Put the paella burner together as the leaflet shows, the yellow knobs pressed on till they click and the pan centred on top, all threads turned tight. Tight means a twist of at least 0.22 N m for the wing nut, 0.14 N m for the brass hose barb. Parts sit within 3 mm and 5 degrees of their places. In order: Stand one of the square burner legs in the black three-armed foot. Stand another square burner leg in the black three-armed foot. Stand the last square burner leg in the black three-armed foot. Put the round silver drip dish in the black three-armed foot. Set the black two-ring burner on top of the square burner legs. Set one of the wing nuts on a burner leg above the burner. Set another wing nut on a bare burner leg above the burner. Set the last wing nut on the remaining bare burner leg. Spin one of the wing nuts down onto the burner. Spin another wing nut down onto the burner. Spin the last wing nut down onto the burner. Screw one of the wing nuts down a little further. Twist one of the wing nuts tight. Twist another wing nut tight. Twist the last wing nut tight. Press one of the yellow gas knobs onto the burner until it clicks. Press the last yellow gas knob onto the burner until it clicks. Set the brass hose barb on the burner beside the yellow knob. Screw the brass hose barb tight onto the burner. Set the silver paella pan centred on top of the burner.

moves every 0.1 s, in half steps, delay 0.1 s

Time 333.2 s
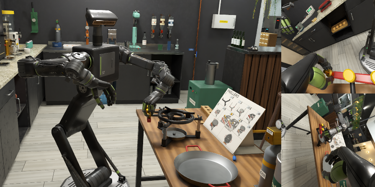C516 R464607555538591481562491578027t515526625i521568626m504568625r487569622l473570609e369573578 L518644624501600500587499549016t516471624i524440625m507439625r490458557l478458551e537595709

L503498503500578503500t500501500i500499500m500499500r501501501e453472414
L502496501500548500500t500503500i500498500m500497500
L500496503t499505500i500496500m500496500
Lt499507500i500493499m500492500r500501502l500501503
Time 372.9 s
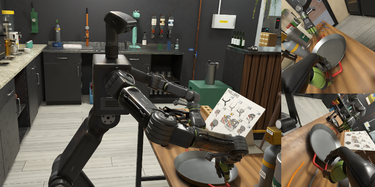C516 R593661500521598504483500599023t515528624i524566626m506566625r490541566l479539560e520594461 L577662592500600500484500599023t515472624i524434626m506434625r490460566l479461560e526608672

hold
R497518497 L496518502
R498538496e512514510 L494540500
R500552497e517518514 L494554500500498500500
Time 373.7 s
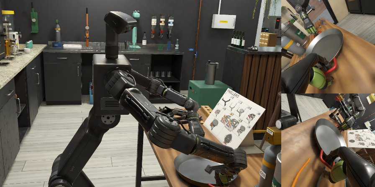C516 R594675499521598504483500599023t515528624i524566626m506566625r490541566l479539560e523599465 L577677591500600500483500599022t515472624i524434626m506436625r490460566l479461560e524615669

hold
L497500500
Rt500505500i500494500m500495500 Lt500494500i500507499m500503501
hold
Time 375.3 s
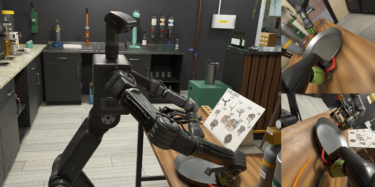C516 R594676499521598504483500599000t516545623i524552625m506549624r491541564l479539558e523599465 L577678591500600500483500598000t516452621i525448625m504453622r490460564l479461557e524615669

R498482499t503525486i496485492m499487492r499500497l501501497 L497482500t503478487m501507496r500500497
R499466502500500500500i495485493 L499466502t503478487i496517492r500500497l500500498
R497448503r500500497l500500498 L499448502i500519491r500500497l500500498
R497434503l500500498 L496434502l500500498e511468512
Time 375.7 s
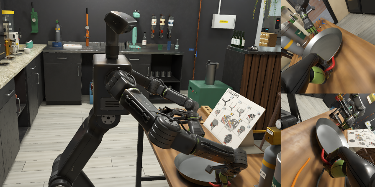C516 R594671499521598503483500599000t517547622i524552625m506546623r490541561l479540555e522597464 L577672592500600500483500598000t516450620i525448625m504457620r490460560l479460554e525613670

R497418503i495484493r500501497l500500498 L496418502i495516493m501504498r500499497l500499498e514458515
R497406503r500501497l500501498 L497408500t504480489i498518492
R497402503t503524487i497482492l500501498 L497402500i500520491l500499499
R497404503r500501498 L497404500r500499499l500499499
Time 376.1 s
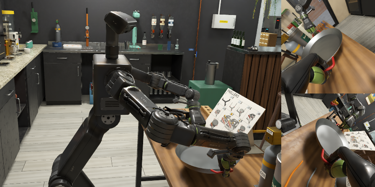C516 R594653499521598503483500599000t517547622i520554626m506546623r490541557l478541552e520591460 L577655592500600500483500598000t515450620i522446626m504457620r490459557l478459552e527604674

R497404503l500501499 L499404502
R497404503r500501499e503474497 L499404502i497518492r499498499
R495406509r500501499e504474498 L496404507
R491408519e501476498 L494408516500502500500
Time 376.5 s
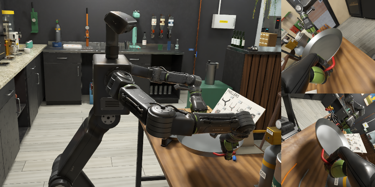C516 R594636499521598503483500599000t517547622i520554626m506546623r490542556l478542551e519586459 L577637592500600500483500598000t515449620i524447625m504457620r490458556l478458551e529598675

R483420541500502500500 L489422541m501503498
R475436563 L485436564498504499500e480466541
R469460585500504500500 L481462586500504500500
R466480595500504500500 L479480595500506500500
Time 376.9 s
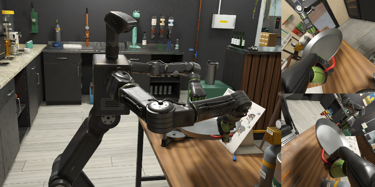C516 R590621509521598503484500599000t517547622i520554626m506546623r490543556l478542551e518582458 L575622601501600500484500599000t516449620i525448625m504457620r490457556l478458551e527589681

R465492599502504501500 L478494600500506500500
R465494599502504501500 L478496600500506500500
R465496596500506500500 L479498598
R463496598 L479498598500506500500
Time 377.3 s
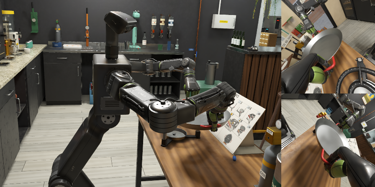C516 R582620532520598502489501599000t517547622i520554626m506546623r490543556l478542551e522583460 L571622625501600500487501599000t516449620i525448625m504457620r490457556l478458551e513590696

R463496598501504498500e536502523 L478496600502506501500e450492539
R465494599503504500500e542500528 L478496600502506501500e450490536
R465494599503504500500e547502535 L479496601500506500500i494517492e455492530
R463496598500504500500 L479498598e455494527
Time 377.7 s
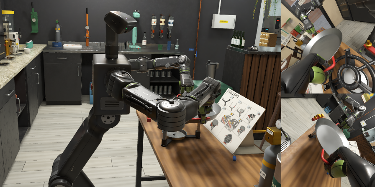C516 R576620550521598502491500600000t517547622i520554626m506546623r490543556l478542551e528583464 L567622644501600500491500600000t516449620i525448625m504457620r490457556l478458551e505588702

R463496598500506500500 L480496596500504500500
R463496598 L479496595502506501500
R465496596501504498500 L479496595502506501500i496518491m501502499
R465496596501506498500 L479498595500506500500
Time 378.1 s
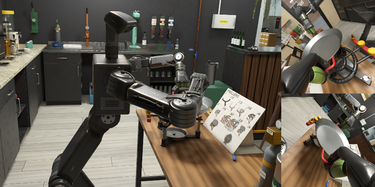C516 R569620571520598501494500600000t516546622i520554626m506545623r490543556l478542551e539584475 L563622665501600500494500600000t515449620i523447625m504457620r490457556l478458551e495587708

R464498593 L478498592500506500500
R465502589500504500500e548498576 L480502588t503480489i496519491
R475520566 L485520564502502501500m500501500
R484538539501502498500 L491538538502502501500
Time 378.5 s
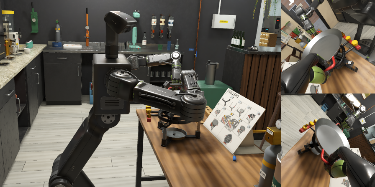C516 R562621591521598500497501600000t516546622i520554626m506545623r490543556l478542551e550585490 L559623685501600499497501600000t517449620i524447625m505458620r490457556l478458551e489587711

R491544513 L495544512
R496536499 L498536499i494519491
R497520495 L498520493
R497504497
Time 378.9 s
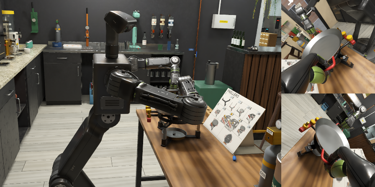C516 R561630594521598500498500600000t517547622i520554626m506546623r490543556l478542551e552590495 L558632689500600499498501600000t517449620i526448625m505457620r490457556l478458551e487589711

hold
hold
R498502499499502504500 L500504497500502503500m500501500
R500508497499502507500 L503512497499502507500m500505497
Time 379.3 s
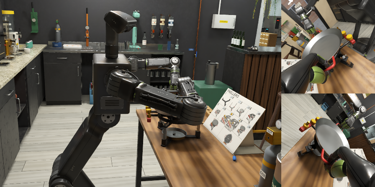C516 R561631595521598500498500600000t517546622i520554626m506545623r490543556l478542551e552590495 L558633689500600500498500600000t517449620i526448625m505457620r490457556l478458551e487589711

R500512497499502507500 L504514495499502507500
R498512499500502506500 L503512497500502506500
R497510497500500503500 L500510497t503480488i493518491m500504498
R497508497 L497508497
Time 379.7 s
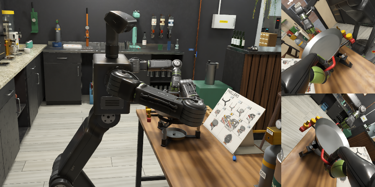C516 R561634595516599500500501600000t516546622i520554626m506545623r490543556l478542551e552592495 L559637689495600499499501600000t517449620i526448625m505458620r490457556l478458551e491591709

Li493519491m500503498
hold
Lt503481489
Lm500503498
R497500497t501518492i500484493m499496497r500499502l500499501 L497500497t502485493i495514494m500502499
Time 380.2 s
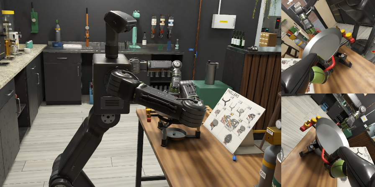C516 R561635595516599500499501600000t516547622i520554626m506545622r490543556l478542551e551593495 L559638689495600499499501600000t516448620i525449625m505459619r490457556l478458551e491591709

Rt500502499i501493497m500503500r500499504l500500503 Lt501495498i498505499m500501500
Rt499494502i500501500m500507502l500500503 Lt500501500i500499500m500499500
R498498499t499491502i498504500m501508502l500500503 Lt500503500i500498499m500497500
Rt499490502i500505500m501509502r500500502 Lt500505500i501494500m500494500
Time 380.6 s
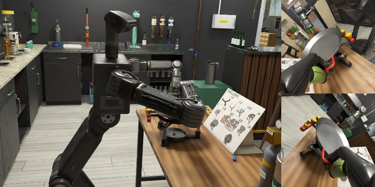C516 R561635595516599500499501600000t517545622i523555626m506549623r490542559l478542554e551593495 L559638689495600499499501600000t516450620i526446626m505459619r490457556l478458551e491591709

Rt499485501i501511500m500513501r500500503l501498503 Lt499517503i499489500m500483504r500502504l501502503
Rm500511501r500500503l501498503 Lt498519504i499490500r500501504l501503504
Rl500499502 Lt498517504i498494499m501484505r500502507l500501504
Rm500504501r500500502l500500502 Lt499509502m501490503l500501502
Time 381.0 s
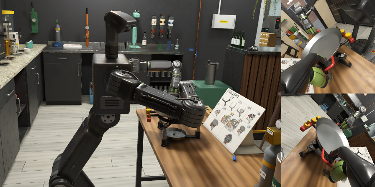C516 R561635595516599499499501600019t516530624i524565626m506562625r490542562l478539557e552593496 L559638689495600499499501600010t515465623i525436626m505443622r490459560l479460554e491591709

Rm500504501 Lt500505501i499499500m501492502r500501505l500500502
Rt499499501r500500502 Lm501492503r500500502
Rm500505501r500499501l501500501 Lm501492502r500500502l501500502
R497496497r500499501 L497494495m501491502
